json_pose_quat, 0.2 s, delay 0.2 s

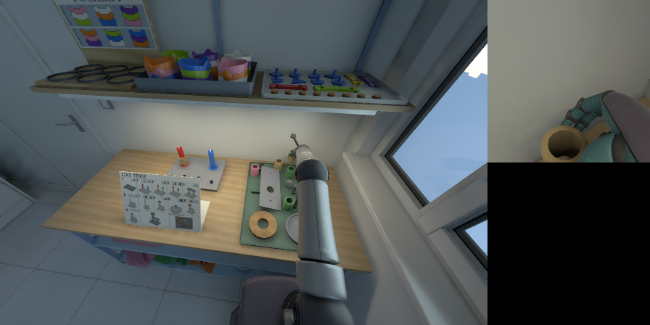R 886 -73 159, 45 38 -81, 64 -77 0, 45, tips 15 18 124, 24 78 125, 7 79 125, -10 43 56, -22 41 51. Base. Camera 26 163 861, 72 8 -69, 11 -99 0
{"arm": {"position": [0.886, -0.073, 0.159], "rotation": [0.105, -0.894, -0.323, -0.292], "gripper": 0.045, "thumb": [0.015, 0.018, 0.124], "index": [0.024, 0.078, 0.125], "middle": [0.007, 0.079, 0.125], "ring": [-0.010, 0.043, 0.056], "little": [-0.022, 0.041, 0.051]}, "base": [0.000, 0.000, 0.000]}

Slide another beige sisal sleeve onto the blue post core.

{"arm": {"position": [0.886, -0.073, 0.175], "rotation": [0.105, -0.894, -0.323, -0.291], "gripper": 0.029, "thumb": [0.016, 0.034, 0.121], "index": [0.023, 0.070, 0.124], "middle": [0.006, 0.071, 0.124], "ring": [-0.011, 0.043, 0.055], "little": [-0.021, 0.041, 0.051]}}
